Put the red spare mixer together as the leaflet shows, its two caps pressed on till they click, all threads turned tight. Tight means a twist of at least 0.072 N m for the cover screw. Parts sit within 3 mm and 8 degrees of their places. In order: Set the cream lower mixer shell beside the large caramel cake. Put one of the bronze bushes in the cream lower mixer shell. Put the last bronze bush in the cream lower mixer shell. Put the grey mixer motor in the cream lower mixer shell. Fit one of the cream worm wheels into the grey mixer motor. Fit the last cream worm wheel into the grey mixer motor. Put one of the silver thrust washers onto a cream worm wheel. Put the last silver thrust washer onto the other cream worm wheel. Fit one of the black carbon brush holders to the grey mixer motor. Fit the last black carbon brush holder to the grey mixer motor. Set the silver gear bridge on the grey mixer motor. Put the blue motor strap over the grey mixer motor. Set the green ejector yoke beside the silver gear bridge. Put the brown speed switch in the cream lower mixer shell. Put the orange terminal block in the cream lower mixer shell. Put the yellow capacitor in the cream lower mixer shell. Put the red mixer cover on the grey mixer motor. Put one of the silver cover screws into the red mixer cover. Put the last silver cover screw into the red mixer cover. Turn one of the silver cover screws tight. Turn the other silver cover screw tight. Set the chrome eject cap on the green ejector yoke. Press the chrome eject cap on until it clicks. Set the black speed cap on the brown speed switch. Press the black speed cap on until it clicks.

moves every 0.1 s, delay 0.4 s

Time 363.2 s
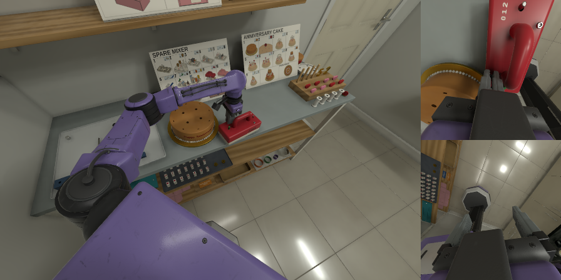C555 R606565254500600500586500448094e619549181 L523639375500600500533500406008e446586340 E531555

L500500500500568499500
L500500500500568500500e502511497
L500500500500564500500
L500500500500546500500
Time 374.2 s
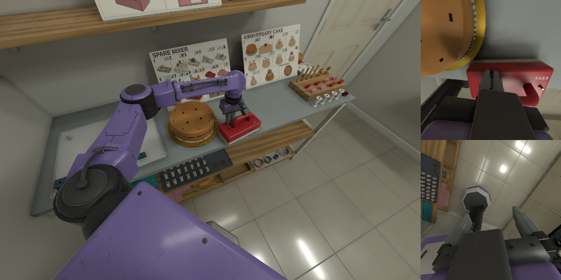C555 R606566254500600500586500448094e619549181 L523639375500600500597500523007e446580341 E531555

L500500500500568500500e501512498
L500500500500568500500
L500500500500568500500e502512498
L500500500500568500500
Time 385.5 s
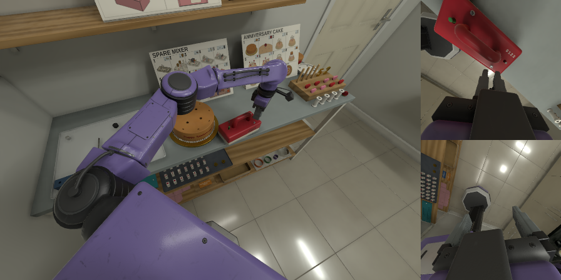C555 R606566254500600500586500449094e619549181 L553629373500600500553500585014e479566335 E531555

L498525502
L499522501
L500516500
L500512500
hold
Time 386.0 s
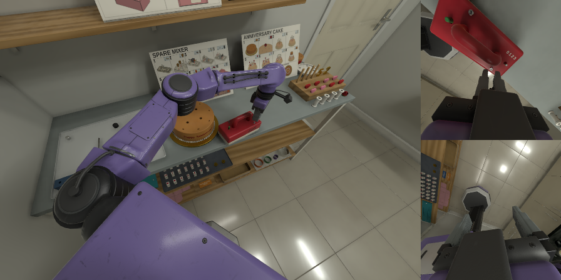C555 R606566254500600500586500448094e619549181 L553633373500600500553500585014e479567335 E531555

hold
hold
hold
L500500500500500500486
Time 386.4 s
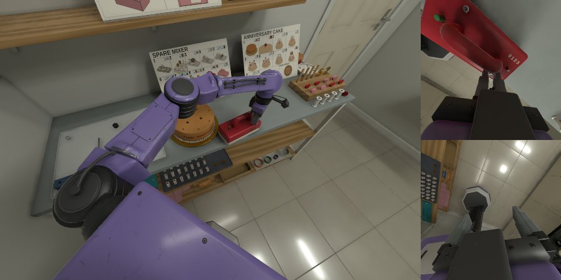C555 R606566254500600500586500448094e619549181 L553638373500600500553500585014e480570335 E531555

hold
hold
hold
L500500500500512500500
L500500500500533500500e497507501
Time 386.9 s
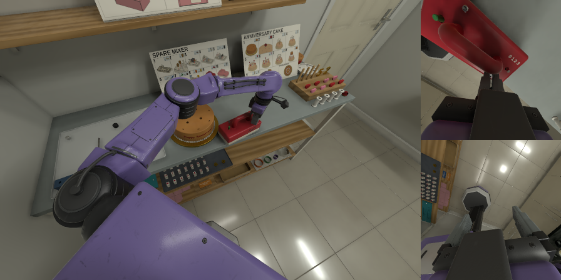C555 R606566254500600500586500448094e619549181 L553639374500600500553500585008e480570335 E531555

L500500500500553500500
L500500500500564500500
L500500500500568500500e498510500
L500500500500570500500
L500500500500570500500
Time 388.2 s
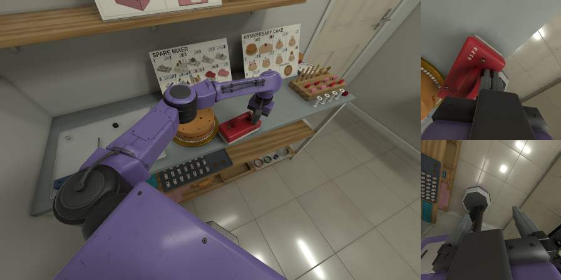C555 R606565254500600500586500448094e619549181 L553639373500600500577500437007e478576336 E531555

L500500500500570500500
L500500500500570500500e501507499
L500500499500570500500
L500501499500570500500
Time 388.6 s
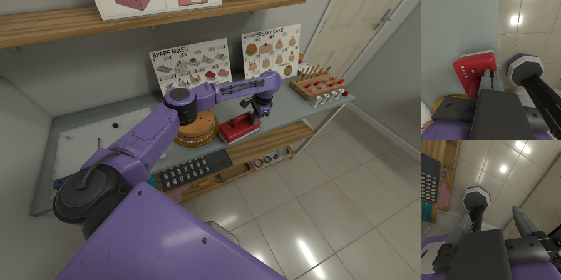C555 R606565254500600500586500448094e619549181 L553639374500600500507500400007e478579335 E531555

L500501499500571500500e501507499
L500501499500571500500
L500501500500571500500e502509498
L500500500500570500500
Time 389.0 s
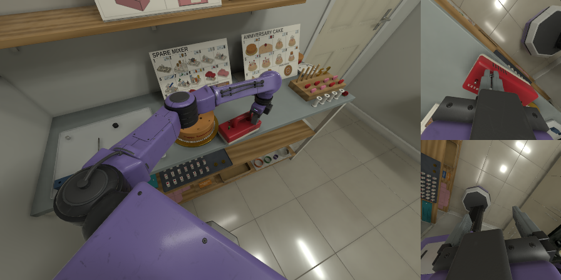C555 R606565254500600500586500448094e619549181 L553639374500600500433500426007e478582335 E531555

L500501500500570500500e501508498
L500501500500570500500
L500501500500570500500e501507498
L500501500500570500500
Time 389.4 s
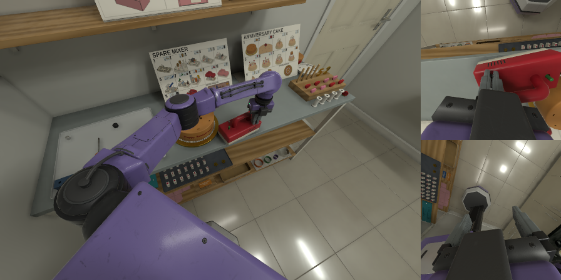C555 R606565254500600500586500448094e619549181 L553639374500600500400500498007e479583335 E531555

L500501500500570500500e501507498
L500501500500558500500
L500501500500537500500
hold
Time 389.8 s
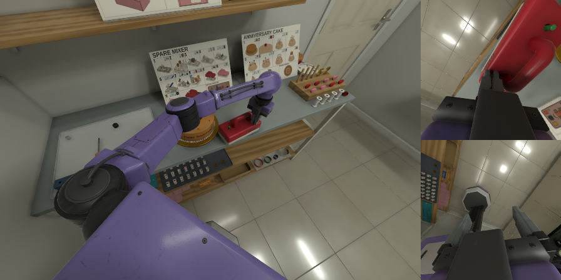C555 R606566254500600500586500448094e619549181 L553639374500600500423500563007e479586334 E531555

hold
hold
hold
L500501500500500500510
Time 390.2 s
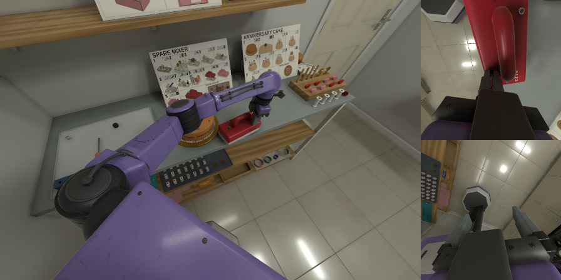C555 R606565254500600500586500448094e619549181 L553639374500600500490500599007e479587334 E531555

L500501500500500500507
hold
hold
L499499500
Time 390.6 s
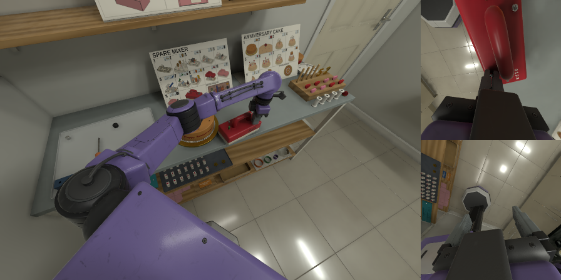C555 R606565254500600500586500448094e619549181 L553639374500600500495500600007e479587334 E531555

L499496500
L500493500500496500500
L501493498500475500500
L502495496500452500500e500496501
L502498496500435500500e500496501
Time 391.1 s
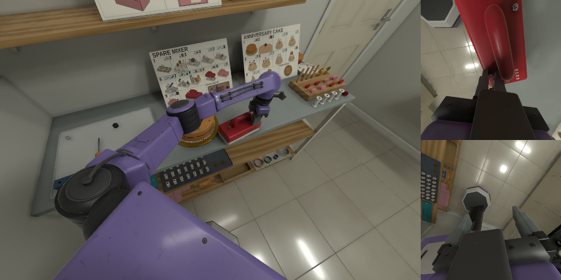C555 R606565254500600500586500448094e619549181 L553639374500600500495500600014e479587334 E531555

L501499497500428500500e500497501
L501500499500425500500
L500500500500424500500
L500500500500424500500e499494501
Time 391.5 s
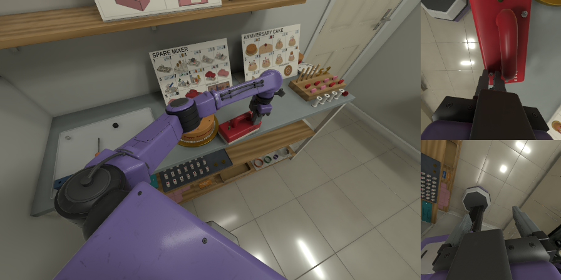C555 R606565254500600500586500448094e619549181 L553637373500600500472500596014e479586334 E531555

L500500500500424500500
L500500500500425500500
L500499500500425500500e500493501
L499499500500425500500
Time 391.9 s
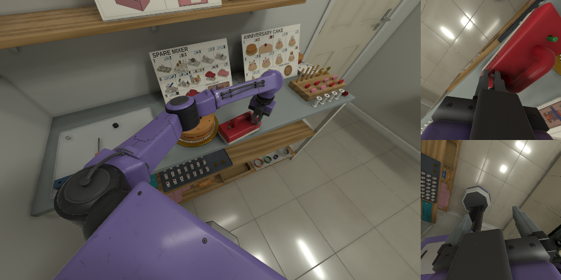C555 R606566254500600500586500448094e619549181 L554637372500600500415500552014e479584335 E531555

L500500500500424500500e499494500
L500500500500424500500
L500500500499424500500e500493500
L500500499499424500500
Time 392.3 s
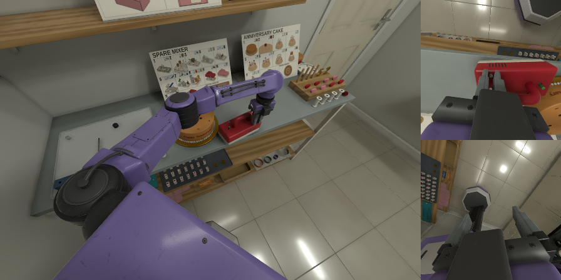C555 R606566254500600500586500448094e619549181 L554637373500600500405500469014e479581335 E531555

L499499500500424500500e499493501
L499500500500424500500
L500499500500425500500e499493500
L500500500500425500500
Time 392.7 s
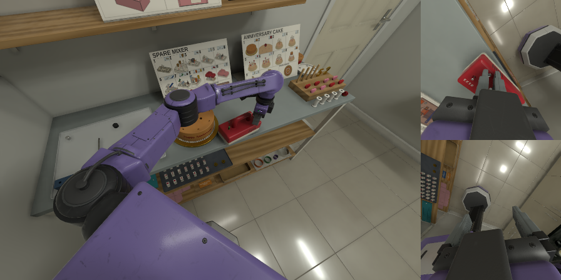C555 R606566254500600500586500448094e619549181 L554638372500600500463500407014e479579335 E531555

L500500500500425500500
L500500500500424500500e501490500
L500500500500424500500
L500499500500424500500e501492499
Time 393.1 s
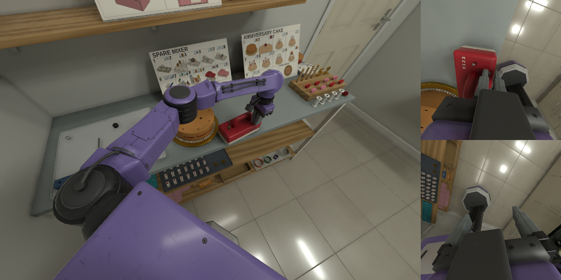C555 R606565254500600500586500448094e619549181 L554637372500600500557500418014e478576336 E531555

L499499501500424500500
L499499502500424500500e500494499
L497501503500429500500
L498504503500449500500
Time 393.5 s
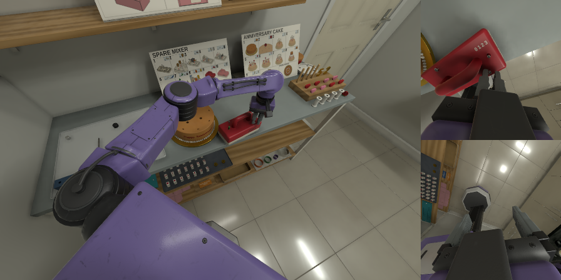C555 R606566254500600500586500448094e619549181 L554637372500600500600500491014e479573336 E531555

L499506502500472500500
L499506501
hold
hold
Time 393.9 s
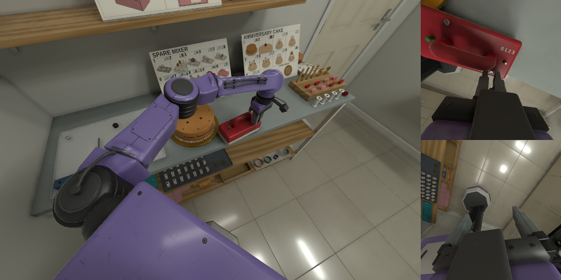C555 R606565254500600500586500448094e619549181 L553637373500600500572500570014e479570335 E531555

hold
hold
L500500500500500500486
hold
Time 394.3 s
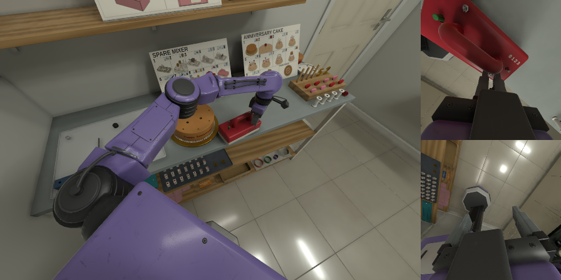C555 R606566254500600500586500448094e619549181 L553639373500600500553500585014e480570335 E531555

hold
hold
L500500500500512500500
L500500500500534500500
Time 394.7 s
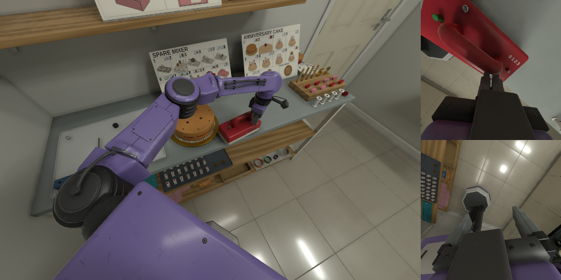C555 R606565254500600500586500448094e619549181 L553639374500600500553500585007e480570335 E531555

L500500500500553500500e497507501
L500500500500565499500
Re500500500 L500500500500568499500e497511502
L500500500500570500500
L500500500500570500500
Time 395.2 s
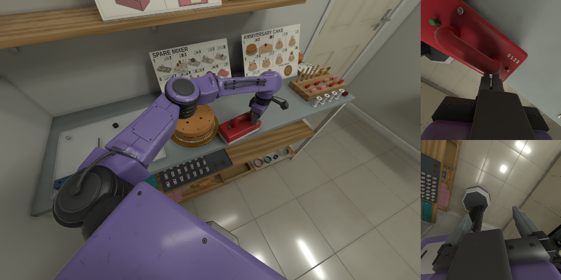C555 R606565254500600500586500448094e619549181 L553639374500600500558500581007e480570335 E531555

L500500500500570500500e499510500
L500500500500570500500
L500500500500570500500
L500500500500570500500e501509500
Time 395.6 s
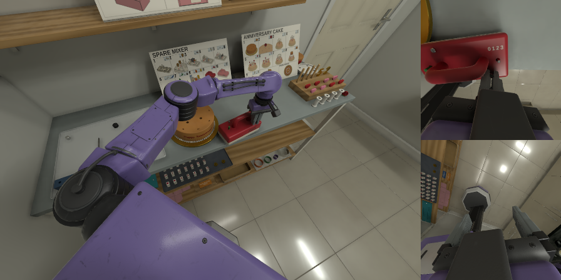C555 R606565254500600500586500448094e619549181 L553639374500600500597500522007e479573336 E531555

L500500500500570500500
L500500500500570500500
L500500500500571500500e500509499
L500500500500571500500
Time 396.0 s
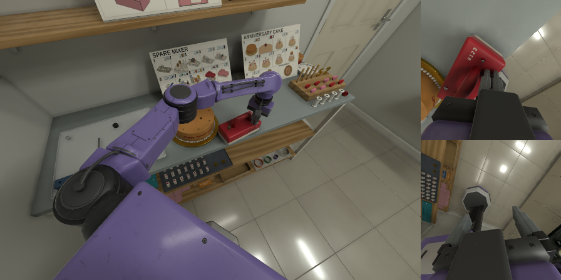C555 R606566254500600500586500448094e619549181 L553639373500600500577500437007e479576336 E531555

L500500500500570500500
L500500500500570500500e500508499
L500500500500570500500
L500500500500570500500
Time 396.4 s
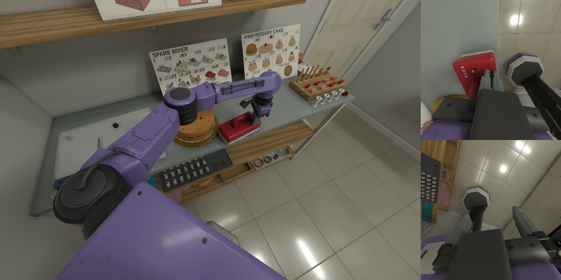C555 R606565254500600500586500448094e619549181 L553639374500600500507500400007e478578335 E531555

L500500500500570500500e502508499
L500500500500570500500
L500500500500570500500
L500500500500571500500e500508498
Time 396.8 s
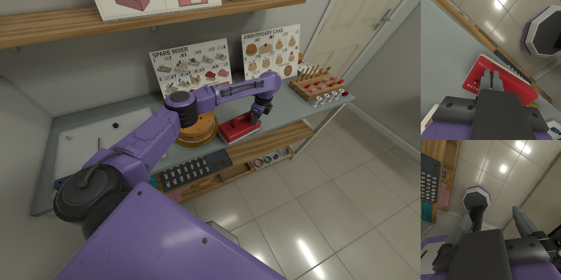C555 R606566254500600500586500448094e619549181 L553639374500600500433500426007e478581335 E531555

L500500500500571500500
L500500500500570500500
L500500500500570500500e500507498
L500500500500570500500
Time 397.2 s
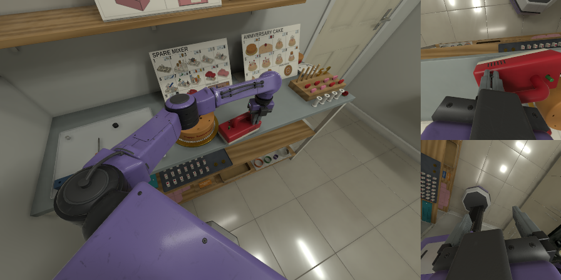C555 R606565254500600500586500448094e619549181 L553639374500600500400500497007e479583335 E531555

L500500500500570500500
L500500500500558500500
L500500500500537500500
hold
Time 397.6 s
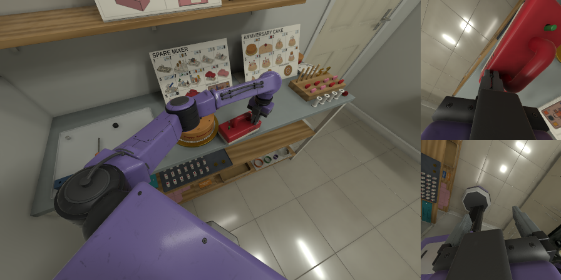C555 R606565254500600500586500448094e619549181 L553639374500600500429500571007e479585334 E531555

hold
hold
hold
L500500500500500500510
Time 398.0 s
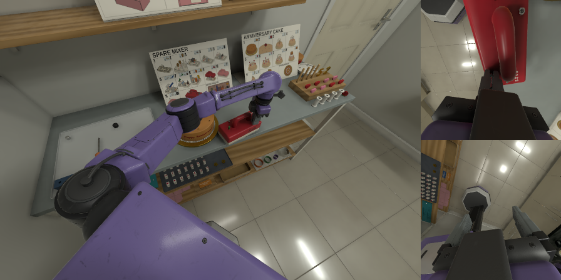C555 R606565254500600500586500448094e619549181 L553639374500600500490500599007e479586334 E531555

L500500500500500500507
hold
hold
hold
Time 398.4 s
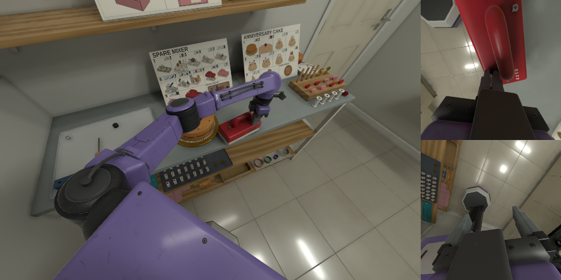C555 R606565254500600500586500448094e619549181 L553639374500600500494500600007e479586334 E531555

L500497500e500502499
L500494500500496500500e499501499
L501494498500476500500e500499500
L502496496500453500500e500496501
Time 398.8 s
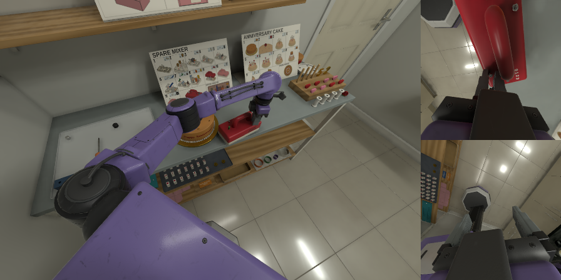C555 R606565254500600500586500448094e619549181 L553639374500600500495500600014e479586334 E531555

L502497496500435500500e500495501
L501499498500427500500e499494501
L500499499500425500500
L499500500500424500500e499493502
